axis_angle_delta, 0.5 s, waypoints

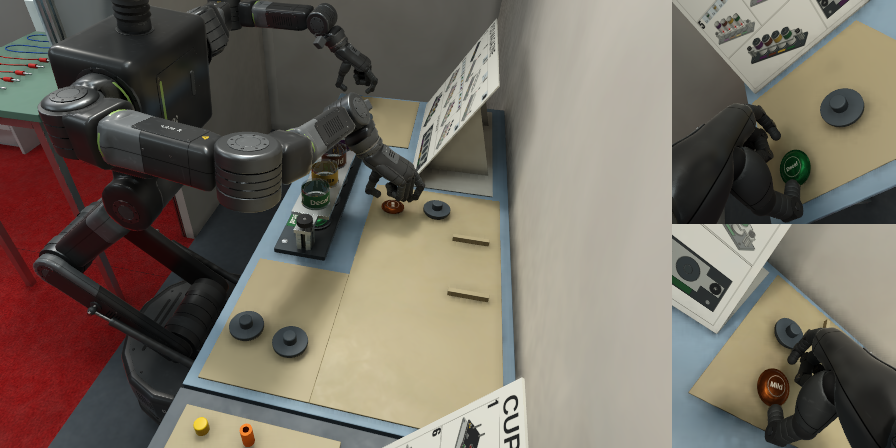R 546 28 27, 0 0 -100, 100 1 0, 35, tips 15 12 111, 15 81 112, 6 44 74, -10 40 66, -21 39 60. L 358 500 40, 0 0 -100, -100 -2 0, 35, tips 15 -13 111, 15 -81 112, 7 -44 74, -10 -41 66, -21 -39 59. Base. Camera 630 -805 660, -19 74 -65, 97 25 0

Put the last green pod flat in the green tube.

right position: 0.0 0.0 0.0; gripper: 3.5; thumb: 0.0 0.0 0.0; index: 0.0 0.0 0.0; middle: 0.0 0.0 0.0; ring: 0.0 0.0 -0.1; little: -0.1 0.1 -0.1
left position: -0.1 0.9 -1.3; rotation: 0.31 -0.50 -0.81 0.7; gripper: 3.5; thumb: 0.0 0.0 0.0; index: 0.0 0.0 0.0; middle: 0.0 0.0 0.0; ring: 0.0 0.0 0.0; little: 0.0 0.0 0.0
base: 0.0 0.0 0.0
